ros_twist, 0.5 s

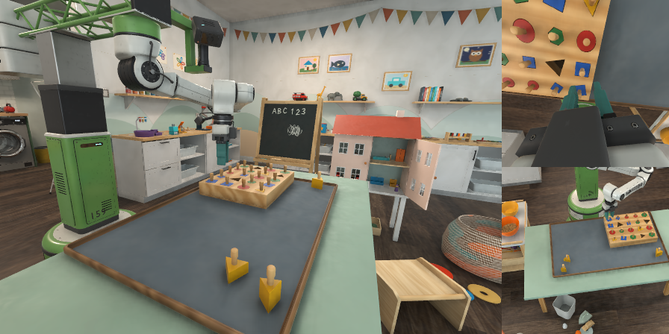R 608 72 882, 0 0 -100, 33 -95 0, 32. Base. Camera 1017 -572 1050, -41 88 -24, 90 43 3

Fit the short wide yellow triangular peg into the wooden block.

twist: {linear: {x: 0.139, y: -0.195, z: -0.001}, angular: {x: 0.01, y: 0.01, z: 0.06}}
gripper: {position: 0.032}
cmd_vel: {linear: {x: 0.000, y: 0.000}, angular: {z: 0.000}}
